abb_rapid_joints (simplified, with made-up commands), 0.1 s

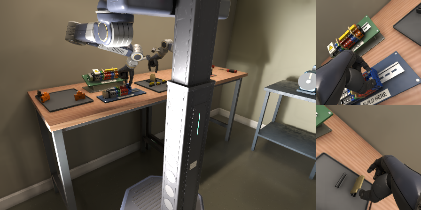R joints 67 53 -69 88 48 -66 5, 557 -355 911, 4 0 -100, 100 7 4, 33, tips 15 13 124, 16 79 125, 6 44 74, -10 40 66, -22 39 60. L joints 4 84 -111 104 41 -84 111, 416 -42 892, 3 1 -100, -100 0 -3, 12, tips 15 -28 124, 15 -65 125, 6 -45 64, -10 -43 57, -22 -42 52. Torso joints 588. Base. Camera -579 570 1235, 70 -60 -39, -65 -76 3
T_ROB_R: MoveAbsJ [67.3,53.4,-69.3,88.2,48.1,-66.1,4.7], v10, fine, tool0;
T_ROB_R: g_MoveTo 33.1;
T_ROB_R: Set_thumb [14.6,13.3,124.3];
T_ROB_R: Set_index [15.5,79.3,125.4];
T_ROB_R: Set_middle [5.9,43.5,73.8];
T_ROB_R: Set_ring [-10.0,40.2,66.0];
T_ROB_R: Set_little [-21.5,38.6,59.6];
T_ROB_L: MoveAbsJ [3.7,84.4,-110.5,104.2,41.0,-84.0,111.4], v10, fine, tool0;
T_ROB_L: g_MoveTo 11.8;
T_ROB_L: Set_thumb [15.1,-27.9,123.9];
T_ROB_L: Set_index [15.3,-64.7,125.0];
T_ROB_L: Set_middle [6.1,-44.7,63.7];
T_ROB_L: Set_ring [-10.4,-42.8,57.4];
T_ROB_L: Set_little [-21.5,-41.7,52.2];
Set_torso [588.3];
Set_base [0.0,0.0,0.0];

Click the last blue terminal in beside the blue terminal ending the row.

T_ROB_R: g_MoveTo 33.6;
T_ROB_R: Set_thumb [14.7,13.2,124.3];
T_ROB_R: Set_index [15.7,79.2,125.4];
T_ROB_R: Set_middle [5.7,43.4,73.1];
T_ROB_R: Set_little [-21.3,38.5,59.6];
T_ROB_L: MoveAbsJ [4.0,84.1,-111.1,104.4,40.0,-83.8,111.7], v30, fine, tool0;
T_ROB_L: g_MoveTo 0.0;
T_ROB_L: Set_thumb [16.1,-41.0,120.9];
T_ROB_L: Set_index [16.8,-51.7,122.1];
T_ROB_L: Set_middle [6.2,-44.7,64.8];
T_ROB_L: Set_ring [-10.5,-42.5,57.3];
T_ROB_L: Set_little [-21.6,-41.4,51.5];
